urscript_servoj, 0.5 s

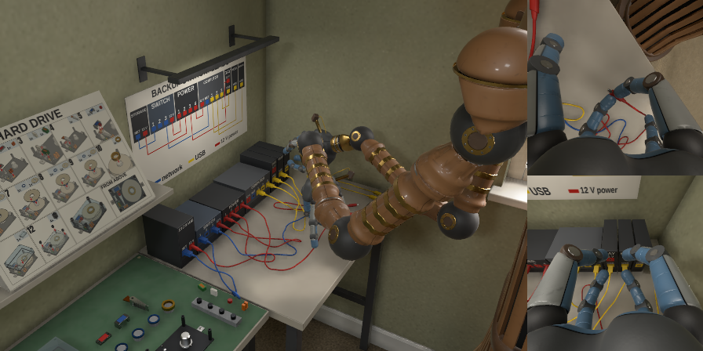R joints 101 -17 -79 112 14 -51 102, 763 -308 169, 90 -1 -44, -32 -70 -64, 42, tips 0 -31 179, 31 0 179, 0 31 179, -31 0 179. L joints -5 31 -45 81 36 -115 59, 523 -114 56, -30 3 -95, -95 -6 30, 3, tips 0 11 161, 116 0 177, 0 -11 161, -116 0 177. Torso joints 456. Base. Camera -12 1165 1011, 45 -74 -49, -85 -52 0
servoj([1.7561, -0.2976, -1.3797, 1.9615, 0.2436, -0.8970, 1.7765]) # right
rq_move(200) # right
set_thumb([0.000, -0.031, 0.179]) # right
set_index([0.031, 0.000, 0.179]) # right
set_middle([0.000, 0.031, 0.179]) # right
set_ring([-0.031, 0.000, 0.179]) # right
servoj([-0.0937, 0.5475, -0.7797, 1.4188, 0.6249, -2.0145, 1.0264]) # left
rq_move(252) # left
set_thumb([0.000, 0.011, 0.161]) # left
set_index([0.116, 0.000, 0.177]) # left
set_middle([0.000, -0.011, 0.161]) # left
set_ring([-0.116, 0.000, 0.177]) # left
set_torso([0.456])
set_base([0.000, 0.000, 0.0000])

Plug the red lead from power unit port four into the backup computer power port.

servoj([1.6021, -0.2451, -1.2581, 1.9940, 0.3690, -0.9760, 1.9480]) # right
servoj([0.0434, 0.6254, -0.6169, 1.0432, 1.2132, -1.9220, 1.3121]) # left
rq_move(255) # left
set_thumb([0.000, -0.001, 0.151]) # left
set_index([0.116, 0.000, 0.178]) # left
set_middle([0.000, 0.008, 0.145]) # left
